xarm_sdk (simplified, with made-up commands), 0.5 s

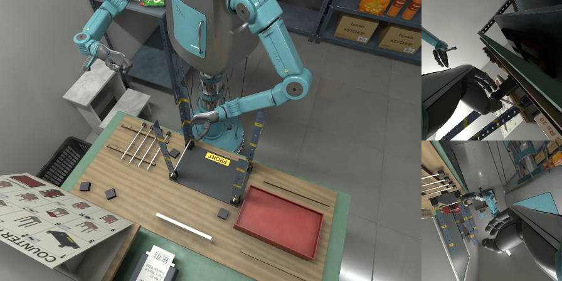R 425 -50 1095, 29 92 27, -84 38 -38, 16, tips 16 31 124, 24 62 125, 7 62 125. L 362 273 915, 92 40 2, -40 92 -1, 29, tips 15 -25 124, 24 -68 125, 6 -70 125. Base. Camera 668 713 1785, -34 -37 -86, -73 69 -1
right.set_servo_cartesian([425.5, -50.0, 1095.0, -54.4, 62.5, 14.7])
right.set_gripper_position(144)
right.move_thumb(15.5, 31.0, 124.0)
right.move_index(23.9, 62.2, 125.0)
right.move_middle(6.5, 62.2, 125.0)
left.set_servo_cartesian([361.6, 273.1, 915.4, -27.1, 88.7, -3.7])
left.set_gripper_position(254)
left.move_thumb(15.1, -25.2, 124.2)
left.move_index(24.2, -67.6, 125.4)
left.move_middle(6.2, -70.2, 125.3)
base.move(0.0, 0.0, 0.0)

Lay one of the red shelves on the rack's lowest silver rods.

right.set_gripper_position(146)
right.move_thumb(15.6, 31.1, 124.0)
right.move_index(23.9, 61.4, 125.0)
right.move_middle(6.7, 62.4, 124.9)
left.set_servo_cartesian([352.3, 269.2, 915.3, -29.2, 88.7, -5.9])
left.set_gripper_position(249)
left.move_thumb(14.8, -24.7, 124.3)
left.move_index(24.2, -68.5, 125.4)
left.move_middle(6.3, -68.6, 125.2)
